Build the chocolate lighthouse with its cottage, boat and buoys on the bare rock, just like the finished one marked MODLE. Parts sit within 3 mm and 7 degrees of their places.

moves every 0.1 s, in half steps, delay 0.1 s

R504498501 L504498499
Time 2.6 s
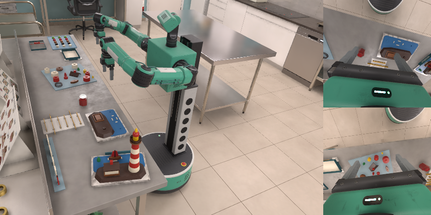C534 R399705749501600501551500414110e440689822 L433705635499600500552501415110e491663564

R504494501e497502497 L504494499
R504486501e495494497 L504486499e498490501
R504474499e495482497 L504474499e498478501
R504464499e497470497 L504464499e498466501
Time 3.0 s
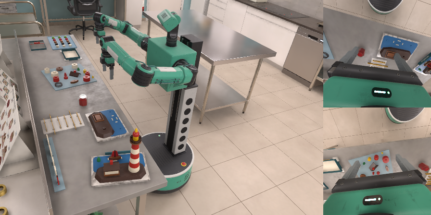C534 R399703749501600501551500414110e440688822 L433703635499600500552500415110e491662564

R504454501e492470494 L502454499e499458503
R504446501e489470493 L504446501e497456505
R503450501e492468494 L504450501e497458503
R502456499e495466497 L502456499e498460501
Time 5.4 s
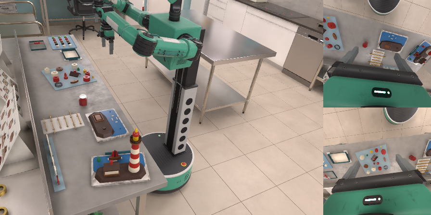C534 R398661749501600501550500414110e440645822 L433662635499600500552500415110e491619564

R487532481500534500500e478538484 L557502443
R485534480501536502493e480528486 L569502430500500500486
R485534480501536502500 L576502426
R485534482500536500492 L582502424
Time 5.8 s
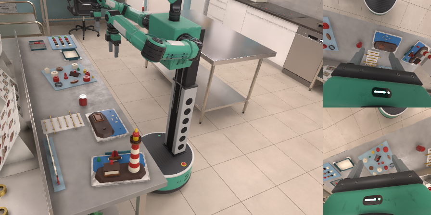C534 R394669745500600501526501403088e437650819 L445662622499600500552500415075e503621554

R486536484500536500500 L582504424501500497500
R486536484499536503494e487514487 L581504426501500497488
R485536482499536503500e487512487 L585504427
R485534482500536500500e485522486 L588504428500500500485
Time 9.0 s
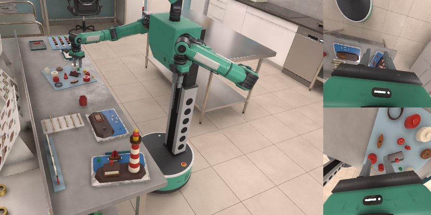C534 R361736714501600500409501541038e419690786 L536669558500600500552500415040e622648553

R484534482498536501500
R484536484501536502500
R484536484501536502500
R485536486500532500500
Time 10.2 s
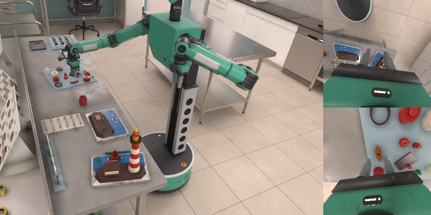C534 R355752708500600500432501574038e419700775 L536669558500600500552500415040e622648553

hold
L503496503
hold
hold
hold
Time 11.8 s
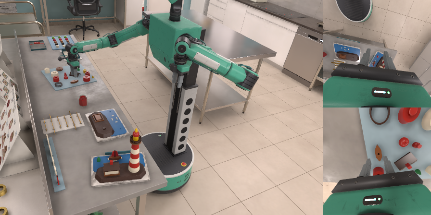C534 R355751709500600500432500574038e420700775 L536668558500600500552500415040e622648553

R496544506
R501544502
R503536501500500500500
R503526501
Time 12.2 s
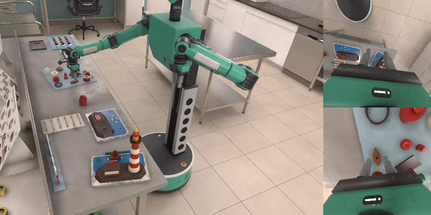C534 R354760710500600500433500574038e421702774 L536668558500600500552500415040e622648553

R501512502
hold
hold
R503498501500500500462
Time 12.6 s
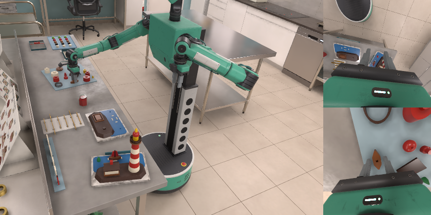C534 R354764710500600500433500574038e421703774 L536668558500600500552500415040e622648553

hold
hold
hold
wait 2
R503478501
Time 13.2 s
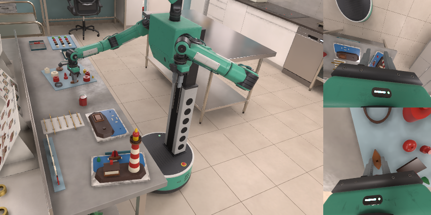C534 R354764710500600500433500574023e421703774 L536668558500600500552500415040e622648553

R505456496
R517442482500494500500
R533438466500486500500
R545434451500482500500
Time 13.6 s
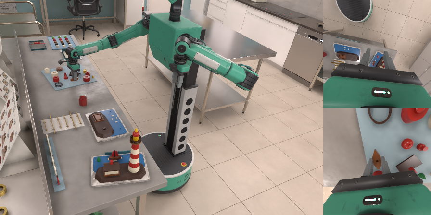C534 R356756708500600500432500573023e420701775 L536668558500600500552500415040e622648553

R554436440500480500500
R561446431500476500500e491506467
R564462428500474500500e492512458 Le497506497
R567480425499474498500e493516454
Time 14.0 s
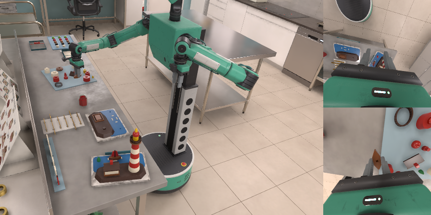C534 R367743695499600500421499561023e418700771 L536668558500600500552500415040e622648553

R570490420499472498500
R570496420500472500500
R571498421500472500500
R571498421500474500500e486496446
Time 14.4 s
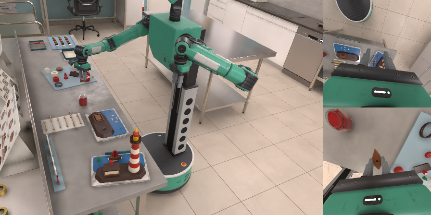C534 R382741677500600501410499543023e417704760 L536668558500600500552500415040e621649552

R572496419498472501500e485494442
R571496421498472501500
R571498421499472498500e492498431
R569498422499474498500e487486430
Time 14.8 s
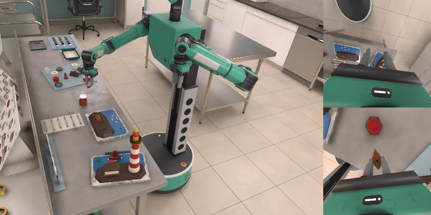C534 R397741659499600501403499523023e414704748 L536668558500600500552500415040e622649552

R569498422498474501500
R571498423498472501500
R571496423500472500500
R571498421500472500500
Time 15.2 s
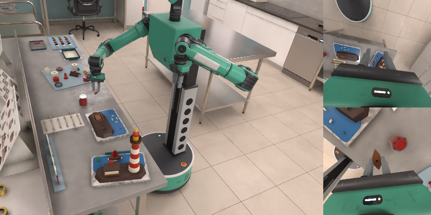C534 R412741641499600500400499503023e413703732 L536668558500600500552500415040e622649552

R571500421500472500500
R569506424498474501500
R569510422497474499500e531504418
R569516424497472499500e536506418
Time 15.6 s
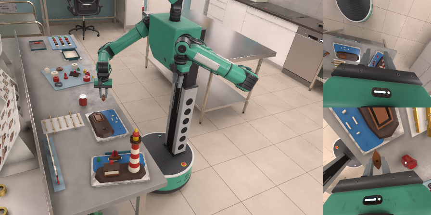C534 R427742623499600501402499482023e417702713 L536668558500600500552500415040e621649552

R569522424498472501500e538500420
R564524428498476501500e540498423
R560526433498478501500e540496430
R545532451498482501500e535502448
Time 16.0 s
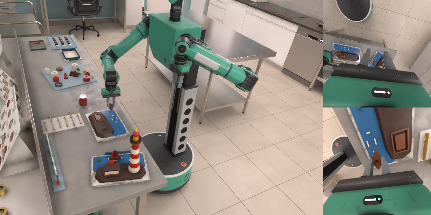C534 R441747606500600500407500463023e425702696 L536668558500600500552500415040e621649552

R530536469498488501500
R513536489
R504530499
R501518504
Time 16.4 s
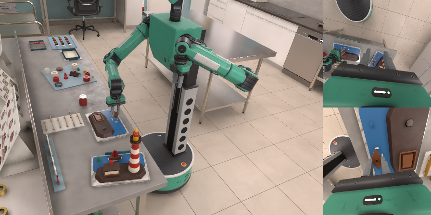C534 R448755597499600500411499454023e431704688 L536668558500600500552500415040e621649552

R501504504500500500500
hold
hold
hold
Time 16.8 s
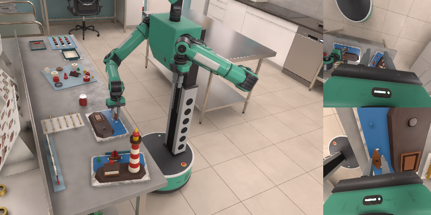C534 R449758597499600500411499454023e432704688 L536668558500600500552500415040e621649552

hold
hold
R499498504
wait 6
R495498510
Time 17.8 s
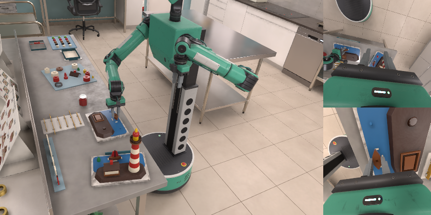C534 R448758598499600500411499454023e431704688 L536668558500600500552500415040e621649552

R488500515
R488506515499500498500
R495512510
R499514504
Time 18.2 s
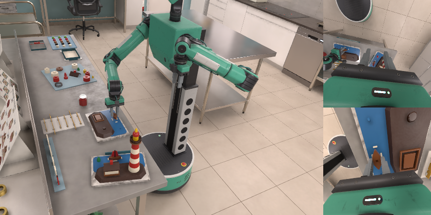C534 R446758600500600500411500454023e430705691 L536668558500600500552500415040e621649552

R501516502
R501516502
R501512502
R501506504
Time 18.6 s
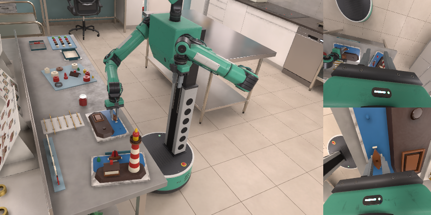C534 R446762600500600500411500454023e431706691 L536668558500600500552500415040e621649552

hold
R501504504500500500500
hold
hold
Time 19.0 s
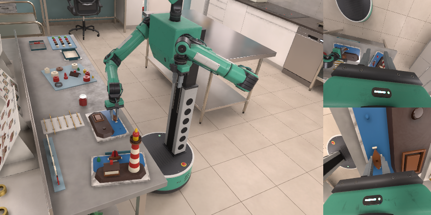C534 R446763600500600500411500454023e431706691 L536668558500600500552500415040e621649552

R501504504500500500512
hold
hold
R501498502
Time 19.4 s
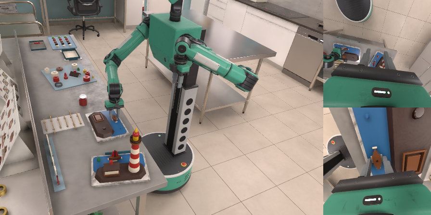C534 R446763600500600501411500454035e431706691 L536669558500600500552500415040e621649552

hold
hold
R501476504
R500454506
R494440519500502500500
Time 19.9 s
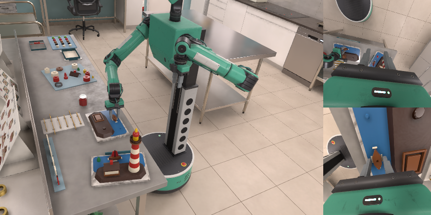C534 R446762600500600500411500454035e431706691 L536668558500600500552500415040e621649552

R485436537500506500497e477492525
R478440560500508500500
R472444579500510500500
R468446587500512500500
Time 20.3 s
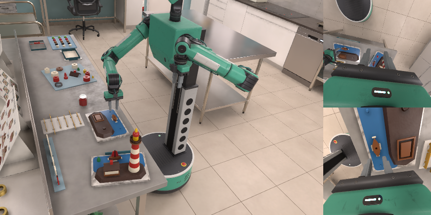C534 R444749607500600500410500457032e425703697 L536668558500600500552500415040e621649552

R468446587502512499500e445464569
R470448586502510499500e433436571
R468446587502512499496e441438575
R469446589501512497500e450440576
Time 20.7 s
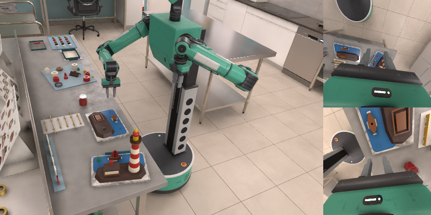C534 R437737625499600499406499465032e413696713 L536668558500600500552500414040e621648552

R469444589502512499500e459448579 L501498504
R467444589502512499500e470456580
R469446589502512499497e469442584
R469446589502512499500e474440587
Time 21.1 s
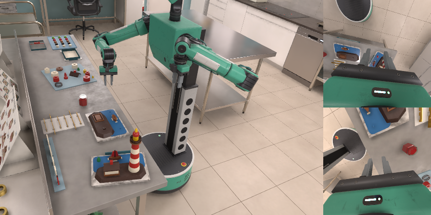C534 R430725644500600500404500474028e404685731 L536668558500600500552500415040e622648553

R468446587500512500500
R468446587500512500500
R466446587502512499497
R466444587502512499500
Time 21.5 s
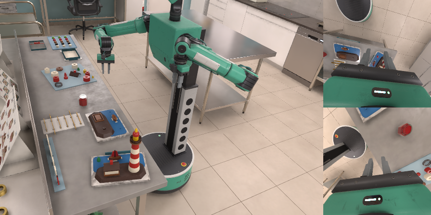C534 R423713662499600499402499483025e401675750 L536668558500600500552500415040e622648553

R468446587502512499500
R469446589502512499500
R469446589500512500500
R468446587500512500500
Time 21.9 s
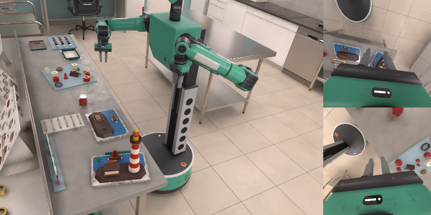C534 R416701681500600500400500492022e403667770 L536668558500600500552500415040e622648553

R468446587502512499500
R467446585502510499500
R467444585500512500500
R469446584500512500500
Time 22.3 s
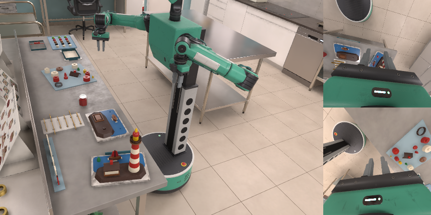C534 R409689700500600500400500500022e410659788 L536668558500600500552500415040e622648553

R472450581502510499500
R477456569502510499500
R480464553500508500500
R489482529
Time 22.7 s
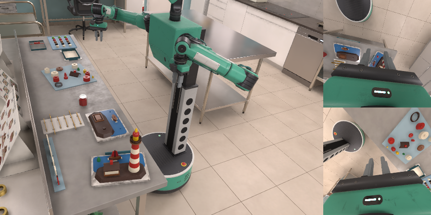C534 R403678717500600500400500509022e419652803 L536668558500600500552500415040e622648553

R497494511
hold
hold
hold
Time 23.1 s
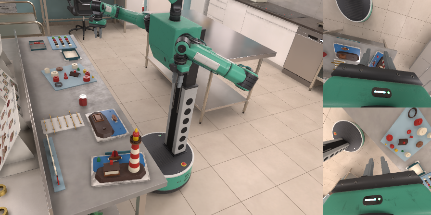C534 R401676720501600500401501510022e421651805 L536668558500600500552500415040e621648552

R503498501
hold
R504500499
hold
hold
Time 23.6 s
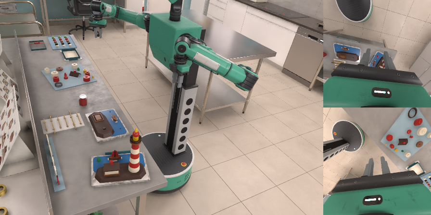C534 R401676720500600500401501510022e421651805 L536668558500600500552500415040e621648552

hold
B501502501
B504506504
B508513509
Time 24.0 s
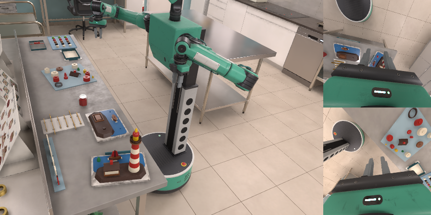C534 R401676720501600500401501510022e421651804 L536668558500600500552500415040e622648552

B511520514
L504502492501500502500 B515527518
B519534523
L505502496 B522539527
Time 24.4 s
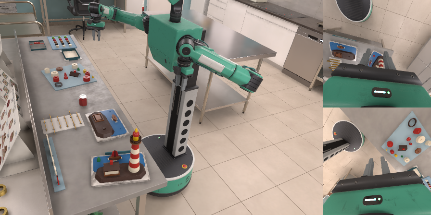C534 R400676705501600500400501506022e417651790 L542668549500600500555500417040e628648546

B524544530
B527549533
B529554536
B531558539
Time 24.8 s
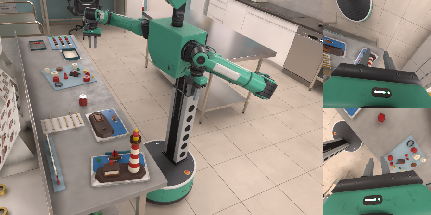C534 R401676670501600500400501497022e410651757 L556668527500600500563500422040e642648533

B532560540
R506496498 B533561541
B533562542
B534563543
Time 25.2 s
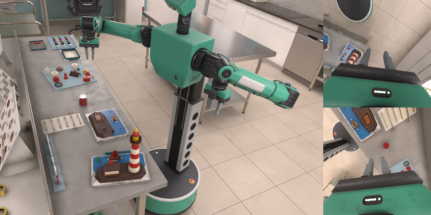C534 R408676623501600500401501485022e405651711 L578669500500600500572500430040e663649517

B533560541
B532559540
B531558539
B529554536
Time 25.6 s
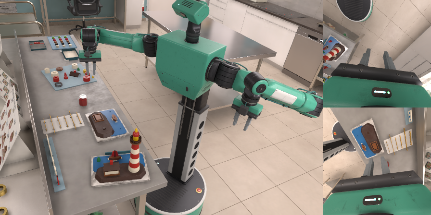C534 R420676576501600500404501473022e407651663 L605669476500600500580500440040e687649503

B528550534
B525544530
B522540527
B518534523
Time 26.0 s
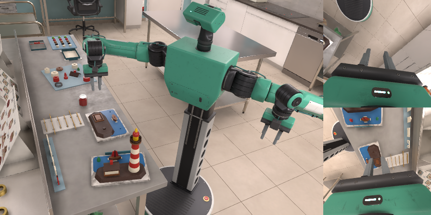C534 R435676539500600500407500463022e412651624 L629669458499600500586501448040e707649494

B515528519
B512521515
B508514510
B504507505
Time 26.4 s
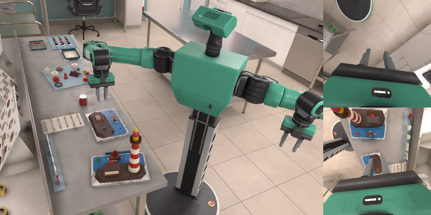C534 R445676518500600500410500457022e417651602 L644669449499600500589501454040e720649490

hold
hold
hold
hold
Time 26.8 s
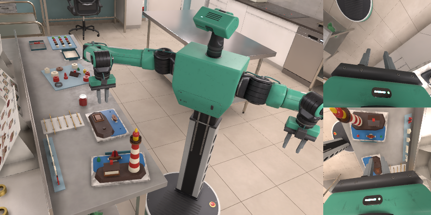C534 R446676516501600500410501456022e418651599 L646668449500600500589500454040e722649489

hold
hold
hold
hold
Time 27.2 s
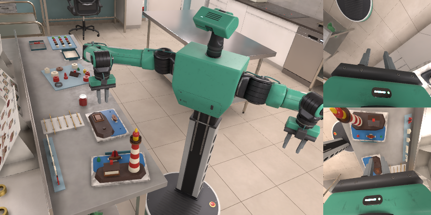C534 R446676515501600500410501456022e418651598 L646669448500600500589500454040e721649489

R482518498
R465540491
R451558485
R441568480
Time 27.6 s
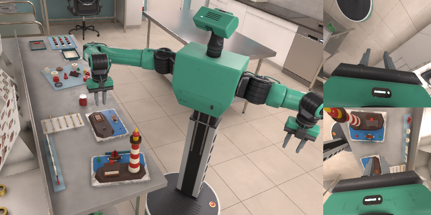C534 R442680515501600500410501456022e418652599 L646668449500600500589500454040e721649489

R434574480
R434574480498498501500
R434576480
R434576478
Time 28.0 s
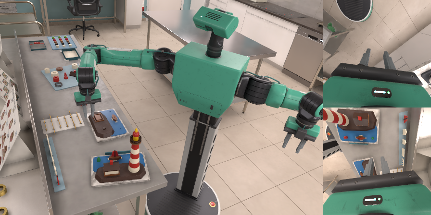C534 R428696510501600500410501456022e419656601 L646668449500600500589500454040e721649489

R434576478
R434576478
R434574480
R434576480
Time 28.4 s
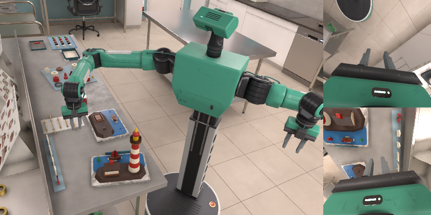C534 R413713505501600500410501456022e419660597 L646668449500600500589500454040e721649489

R435574477499498503500
R435574477e500526456
R434576478e501526453
R435574477
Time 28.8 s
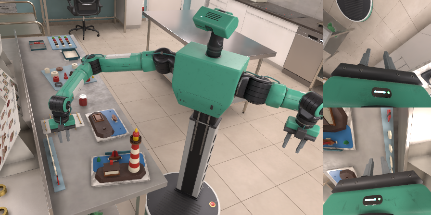C534 R399730501500600500411501455022e419666590 L646668449500600500589500454040e721649489

R442570479
R453560484
R474546492
R492530496
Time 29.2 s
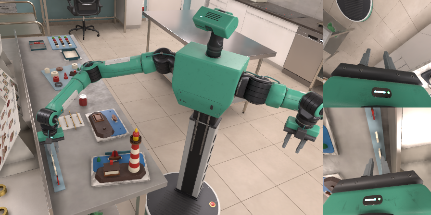C534 R386746497500600500411500455022e420673580 L646668449500600500589500454040e722649489

R500514500
hold
R503498501500500500500
hold
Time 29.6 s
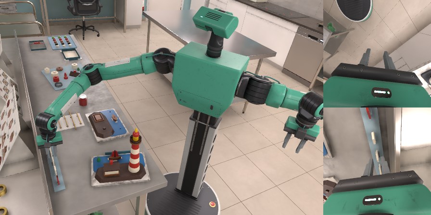C534 R384750496500600500411500455022e421675579 L646668449500600500589500454040e722649489

hold
hold
R501498502
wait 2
R498514507
R495528510
R497536509
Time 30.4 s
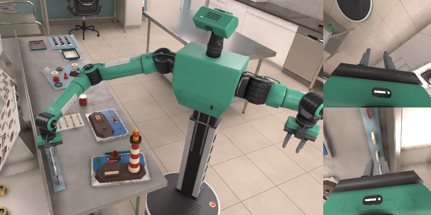C534 R384751496500600500411500455022e421675579 L646668449500600500589500454040e722649489

R499536504
R501530502
R501520502
R501510502
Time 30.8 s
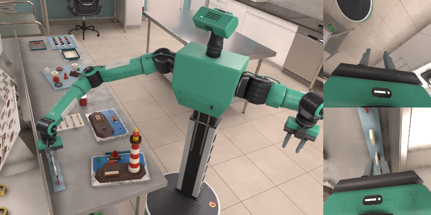C534 R383759497500600500411500455022e422678577 L646668449500600500589500454040e722649489

hold
hold
R501496502500498500478
hold
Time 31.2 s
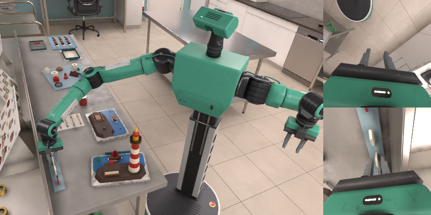C534 R383761497500600500411500455022e422679577 L646668449500600500589500454040e722649489

hold
hold
hold
R503498501
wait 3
R501474502
